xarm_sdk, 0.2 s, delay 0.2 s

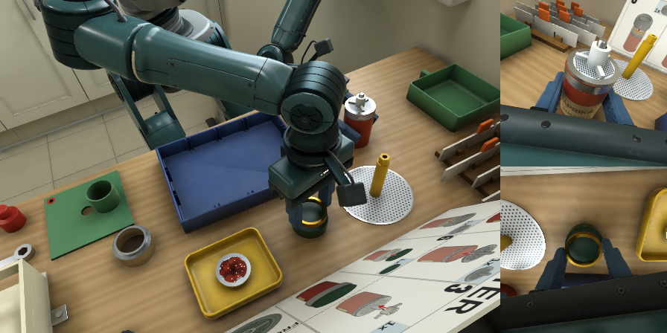R 625 -145 39, 1 1 -100, -5 -100 -1, 50. L 565 51 38, 94 14 -30, 14 -99 -1, 50. Camera 833 -381 496, -55 37 -75, 64 76 -10
right.set_servo_cartesian([625.3, -145.1, 39.5, -179.4, -0.5, -2.7])
right.set_gripper_position(383)
left.set_servo_cartesian([564.7, 51.1, 37.6, -178.8, -72.3, 7.1])
left.set_gripper_position(390)

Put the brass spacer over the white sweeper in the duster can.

right.set_servo_cartesian([606.9, -96.6, 89.4, -179.4, -0.5, -2.8])
right.set_gripper_position(285)
left.set_servo_cartesian([564.5, 51.2, 37.6, -178.9, -72.4, 7.2])
left.set_gripper_position(294)
